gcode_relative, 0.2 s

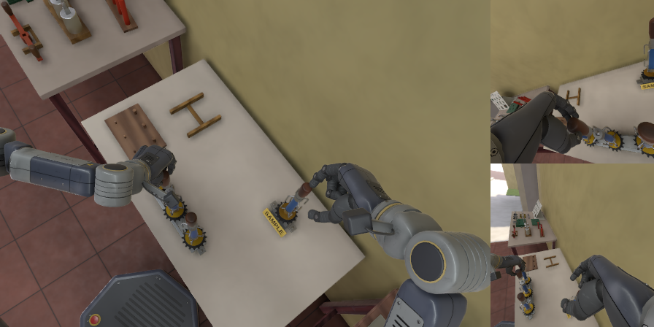R 476 -212 1391, -21 37 -90, 87 49 0, 24, tips 15 20 124, 15 74 125, 7 43 74, -10 40 66, -22 39 60. L 414 108 1099, 0 0 -100, -98 -22 0, 22, tips 15 -27 124, 24 -64 126, 6 -64 125, -10 -42 56, -22 -42 51. Base. Camera 232 -172 1946, 37 15 -92, 59 -80 10

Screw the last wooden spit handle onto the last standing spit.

T1 G91 G1 X0.0 Y0.0 Z0.0 A0.0 B0.0 C0.0 S23.7
T2 G91 G1 X-1.4 Y-7.9 Z-8.8 A0.0 B0.0 C0.0 S7.4
